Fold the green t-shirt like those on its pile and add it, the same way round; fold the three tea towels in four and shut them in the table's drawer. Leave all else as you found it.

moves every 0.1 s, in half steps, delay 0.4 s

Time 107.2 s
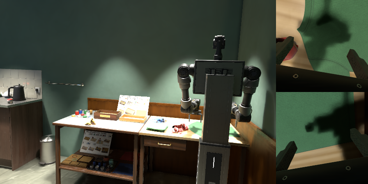C506 R738633727500600500597500475110e728588651 L660633758500600500597500475110e618584692

hold
L499496502502496499500
L498490507506488498500
L497482511510480499500
L496474516514472498500
L495470520516468498500
L495470522516466498500
L495468522516466500500
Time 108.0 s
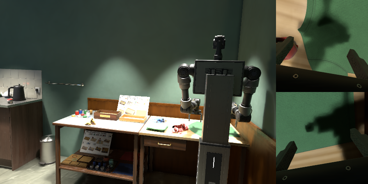C506 R738633727500600500597500475110e728588651 L659632759500600503598500480110e617584692

L493468520518466499500
L493468520518468497500
L493470520516468498500
L493468520516468498500
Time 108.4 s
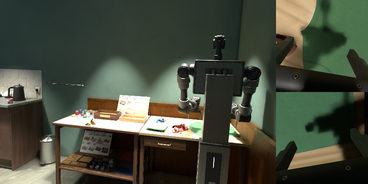C506 R738633727500600500597500475110e728588651 L658626763499599514600500504110e613584694

L493468520516468498500
L493470520516466498500
L493468520516466500500
L492468519518466499500
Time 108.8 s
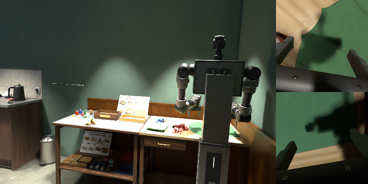C506 R738633727500600500597500475110e728588651 L657619767496597526596497527110e606583699

L492468519518468497500
L491468519516468498500
L492468519516468498500
L492468519516466498500
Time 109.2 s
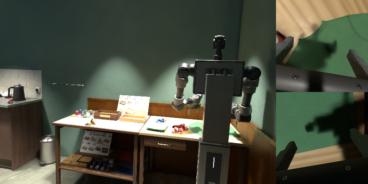C506 R738633727500600500597500475110e728588651 L656612771489593535587492549110e601579708

L492468519516468498500
L491466519516466498500
L491468519516466500500
L493472514514472498500
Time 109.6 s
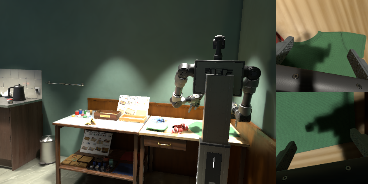C506 R738633727500600500597500475110e728588651 L654606775481588543573483566110e597573718

L494478510510480499500
L497486505506488500500
hold
L500500500
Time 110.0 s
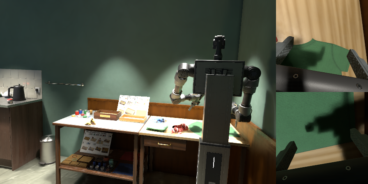C506 R738633727500600500597500475110e728588651 L652599779471583548555473579110e597565727

hold
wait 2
Le501510489
Le501520481
Le503522479
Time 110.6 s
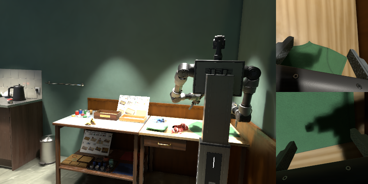C506 R738633727500600500597500475110e728588651 L652597780468581549549470582110e598562730

Le505520478
Le508518477
Le511518479
L493500498499498498500
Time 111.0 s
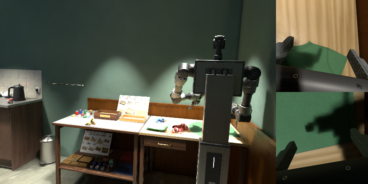C506 R738633727500600500597500475110e728588651 L652597780467581549549471582110e598564728

L477500490497498495500
L455500479496498493500e463526468
L434502468495498489500e447532454
L421502461493496487500e438534444
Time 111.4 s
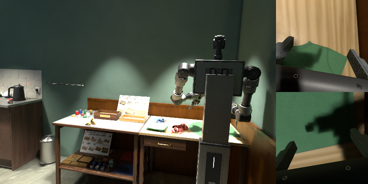C506 R738633727500600500597500475110e728588651 L652597780468581549549470582110e599568724

L417502460493494487500e442534437
L420502461493494487500
L420502461493496487500
L420502461493496487500
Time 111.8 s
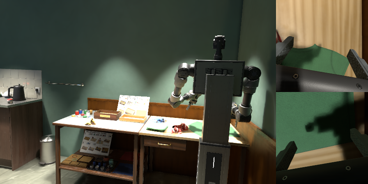C506 R738633727500600500597500475110e728589651 L641597775472585545546470584110e592573717

L417502460493494487500
L420502461493494487500
L420502461493494487500
L420502461493496487500
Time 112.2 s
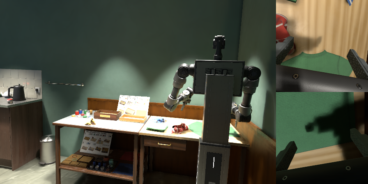C506 R738633727500600500597500475110e728589651 L624598767480590540540471587110e581580703

L419502459493496487500
L419502459493494487500
L421502461493494487500
L430498469493496489500e543516458
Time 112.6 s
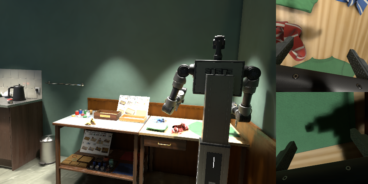C506 R738633727500600500597500475110e728589651 L607598759488593534534472590110e574584688

L445498481496496493500e625524473
L465504484497496497500e672520494
L488508487498498499500e623508503
Le547500504
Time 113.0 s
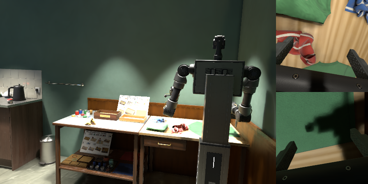C506 R738633727500600500597500475110e728589651 L590598751496596529529473592110e575587674

hold
L496502501
R498498499500500500497
R501500498502500499500 L508500498501506502500
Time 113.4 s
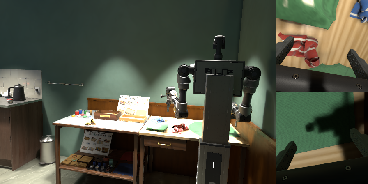C506 R739633727500600500597500475110e728589651 L584598747499596528526474593110e601591671

R507500494504500499491 L521500494499514504495
R508500490506500498500 L532504489500522506500
R507498486506500498494 L540508487502530508492
R508500483508500498500 L545510484504534509500
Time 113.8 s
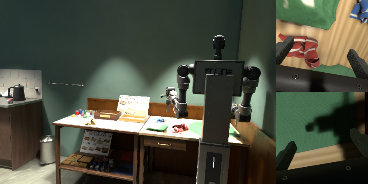C506 R738633727500600500597500475107e728588651 L584599747499596528526474593110e601590671

R511498485510500497494 L549510483503536510497
R511500485508500498500 L549510483503536510500
R511500485508500498495 L550510485503536510497
R510500483508500498500 L548510485503536510500
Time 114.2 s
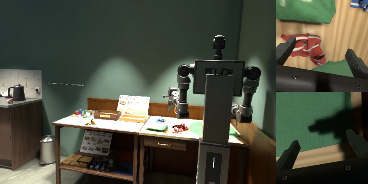C506 R739633725501600504597500475095e728589647 L591600745499596528544475587102e602591667

R509500485510500497494 L547510483503538510497
R509498485510500497500 L547510483504538509500
R511498485510500497494 L547510483504536509497
R510500483508500498500 L550510485503536510500
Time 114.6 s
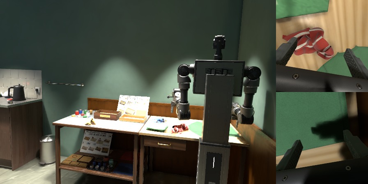C506 R742633721503599510597500475084e728590641 L601602742499595531566478572096e604591660

R511500485508500498494 L549512483503536510497
R509500485508500498500 L548512485503536510500
R509500485510500497494 L547510483503536510497
R508500483510500497500 L547510483503536510500
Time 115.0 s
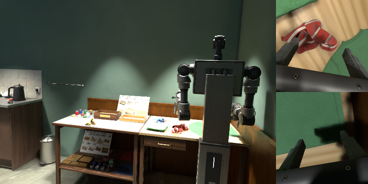C506 R744632718504599517597500475072e727591635 L611604739500594533584482551090e603591654

R510498483508500498494 L549510483503536510497
R511498485508500498500 L548510485503536510500
R509500485508500498495 L550510485503536510497
R509500485510500497500 L548512485503536510500
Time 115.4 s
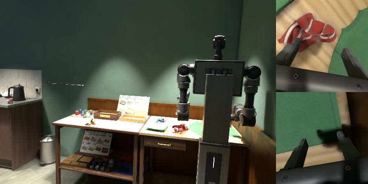C506 R745633716505597522597500475060e725591629 L619606736502594535594487531084e600590651

R509498485510500497497 L547512483502536508500
R509498485508500498500 L542510485502532508500
R507500488 L532506488502524506500
R504500493501500498500 L517504494501514502500
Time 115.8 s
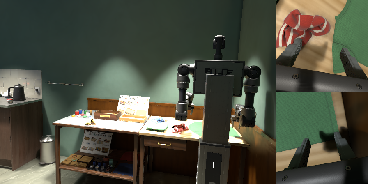C506 R748632712507596528597500475049e722591623 L631608732504593536600495502078e597590651

L508502498500506500500
R502500499
hold
L500500500
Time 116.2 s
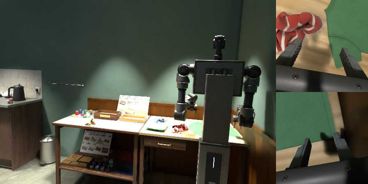C506 R749632709508594532597500475046e716590620 L638610729506593537598501481078e595591653

L503502497500500500495
L515512488498500501500
L531526475496502501487
L548540461494502502500
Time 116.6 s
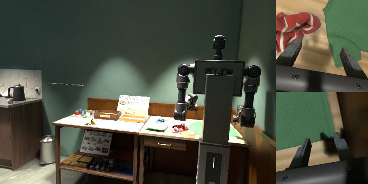C506 R749632709509594533597500475046e718590619 L639610729507593537598501480078e595591653

L556548452492504500492
L561552449492504500500
L563552448492504500493
L565552448492504500500
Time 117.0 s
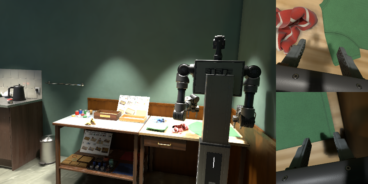C506 R749632709509594533597500475046e718590619 L643614726506594535598501480065e594591654

L561550449490504501496
L549540458
L536528470494502500500
L517514485
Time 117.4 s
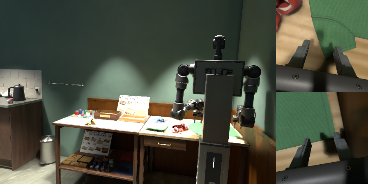C506 R749632709509594533597499475046e718590619 L655625715506595530597501477050e591591661

hold
hold
hold
hold
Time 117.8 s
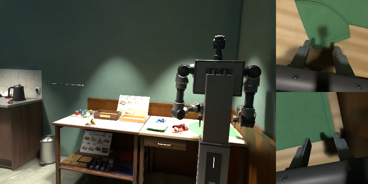C506 R749632709509594533597500475046e718590619 L664632707506597525597501476046e593591668

R500506500 L500504500e503506497
R500520500e496518501 L500518500e503520497
R500536500e496534501 L500536500e502534499
R500548500e498542499 L501548502e498542507
R498552501e499544498 L501552502e495542512
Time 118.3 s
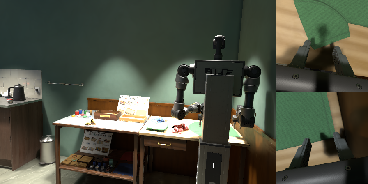C506 R749632709509594533597500475046e718590619 L665632707506597525597500476046e593591668

R500548500e499544498 L500550500e496542507
R500538500e500544500 L499540498e503544495
R502522499e502538499 L499524498e508540483
R500508500
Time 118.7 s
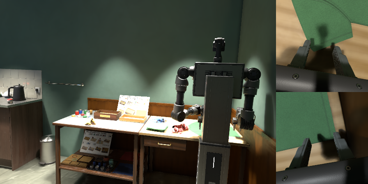C506 R749639709509594533597500475046e717596619 L665639707506597525597500476046e593596668

L500500500
hold
hold
hold
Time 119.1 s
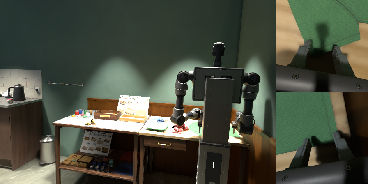C506 R749647709509594533597500475046e717605619 L665647707506597525597500476046e593605668

hold
R500504500 L501504502
R500508500 L499508504
R502510499 L498510507
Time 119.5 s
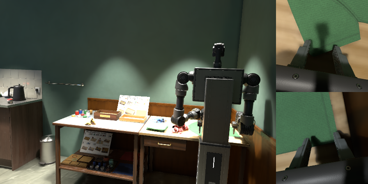C506 R749647709509594533597500475046e718605619 L665647707506597525597500476046e594606667

R501510498 L498510509
R499510498 L500510506
R502512499 L499510504
R502510499 L501510504
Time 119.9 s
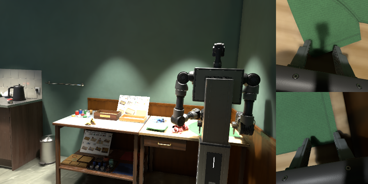C506 R749648709509594533597500475046e718605619 L664648708506597525597500476046e593606668

R500508500 L501508504
R500506500 L501506502
R500506500 L500506500
R500506500 L499506498
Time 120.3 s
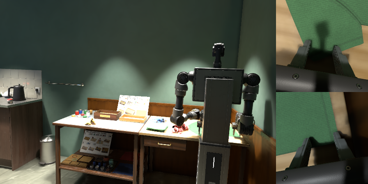C506 R750650709509594533597499475046e717605619 L664650709506597525597500476046e592605671

R500506500 L499506498
R500506500 L500506500
R500506500 L500506500
R500500500 L500500500
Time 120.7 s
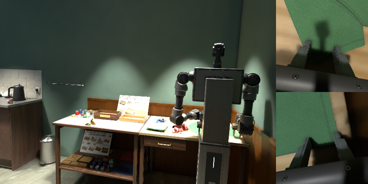C506 R750651709509594533597499475046e717605619 L664652709506597525597500476046e592605673

hold
hold
hold
hold
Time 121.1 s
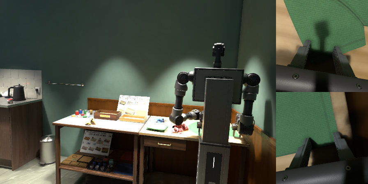C506 R750652709509594533597499475046e717605619 L664652709506597525597500476046e591605674

hold
hold
R500502500 L500502500
R500504500
L500504500
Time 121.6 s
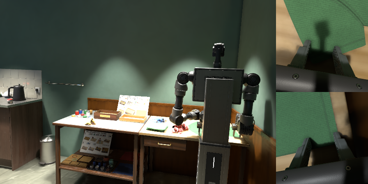C506 R750652709509594533597499475046e717605619 L664652709506597525597500476046e591605674

hold
R500504500
R500506500500500500495 L500504500500500500495
R498506501
R496504501500500500490 L500504500500502500490
R494506502
R496506501500500500496 L499504502501500502496
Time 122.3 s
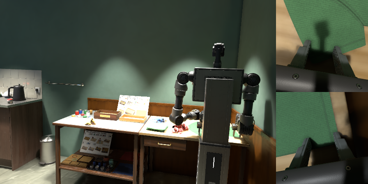C506 R750652709509594533597499475046e717605619 L664652709506597525597500476046e591605674

R494504500
R494506500498500501495 L498504501500500500495
R494506502
R494504502499500502495 L498504501498500501495
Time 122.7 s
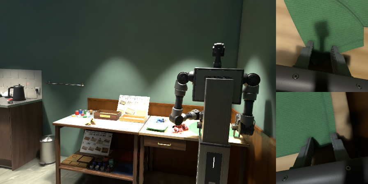C506 R749652709509594533597499475033e717605618 L664652709507596525597500475032e591605674

R492506502
R492506502500500500496 L500504500501500502495
R494504502
R494504502500500500495 L499504502500500500495
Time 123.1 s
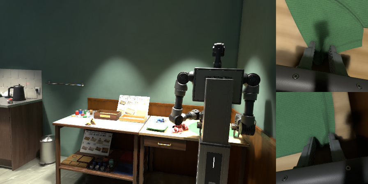C506 R748652710509594533597499475023e719605618 L664652709507596525597499475023e591605675

R494506500
R494506500498500501496 L498504501500500500496
R492506500
R494504502498500501497 L498504501501500502497
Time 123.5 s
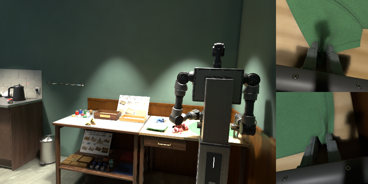C506 R747652710509594533597499475014e720605617 L665652709506596525597500476014e591605675

R494504502501500502500
R494506502
R492506502 L498504501
R492504502
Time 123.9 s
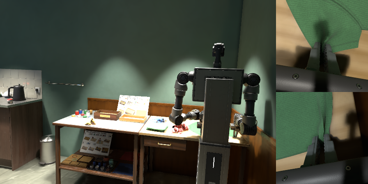C506 R746652710509594533597499475010e722605617 L664652709507596525597499476009e591605675

hold
hold
R498506499
hold
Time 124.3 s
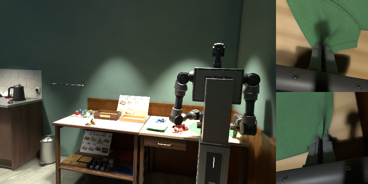C506 R745652710509594534597500475006e721605617 L664652709507596526597500476005e591605675

hold
R498506501
Le489498507
Le480496511
Le477496514
Le479494516
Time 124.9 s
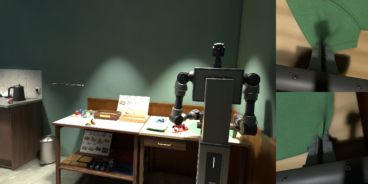C506 R745652710509594534597500475006e722605617 L664652709507596526597500476005e591605675

Le482494517
Le482494519
Le487494520
Le489494520
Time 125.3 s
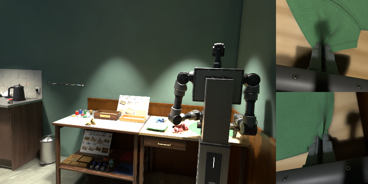C506 R745652710509594534597500475006e722605617 L664652709506596525597500476005e588604676

Le492494519
Re512500497
Re526500495 Le498498507
Re530500496
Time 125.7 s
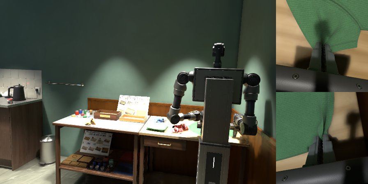C506 R745652710509594534597500475006e722605617 L664652709506596526597500476005e585603680

Re527500499
Re527500501
Re532498504
Re535498507
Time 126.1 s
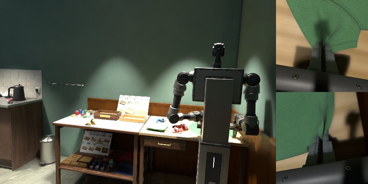C506 R744652711509594533597500475006e725605616 L664652709507596526597500476005e584603682

Re538498511
R504502501500500500495 L504500501
hold
L508502500
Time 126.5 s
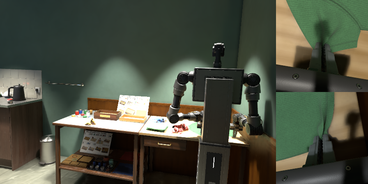C506 R744652710509594534597500474006e732605616 L664652709507596526597500476005e584603682

hold
hold
R508504500
L508502500500500500500
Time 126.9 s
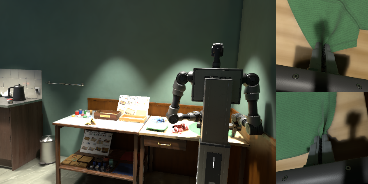C506 R741652710509594534597500474003e734605616 L663652709507596526597499476005e584603682

R513502501500500500500e487500499
Re481500499
hold
R498500501500500500500
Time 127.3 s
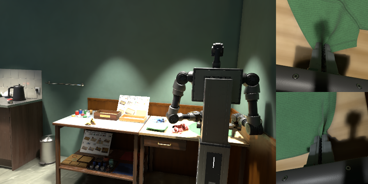C506 R740652710508594534597501474003e733605616 L664652709507596526597499476005e584603682

R494500500
hold
hold
hold
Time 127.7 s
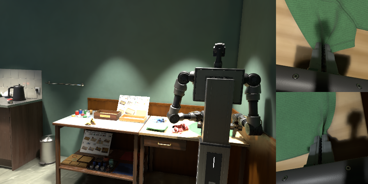C506 R743652711508594534597501474003e731605616 L665652709506596526597500476005e584603682

hold
hold
hold
hold
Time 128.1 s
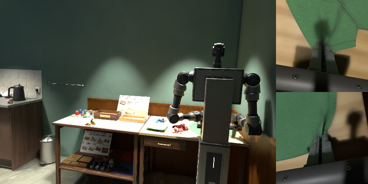C506 R742652711508594534597501474003e730605616 L665652709507596526597500476005e584603682

hold
hold
hold
R503498503498500499500
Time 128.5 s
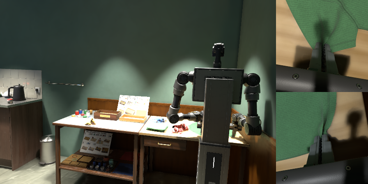C506 R742652711508594534597501474003e730605616 L665652709507596526597499476005e584603682

R509488510495500497500
R513476517491500498500
R509468518486500502500e457506550
R502472514486500504500e464502543
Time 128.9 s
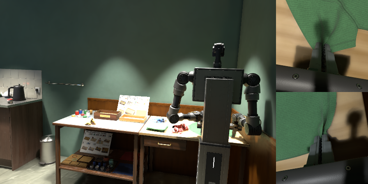C506 R742652710508594534597501474003e730605616 L665652709507596526597500476005e584603682

Re489500521
R502494501498498501500
hold
hold
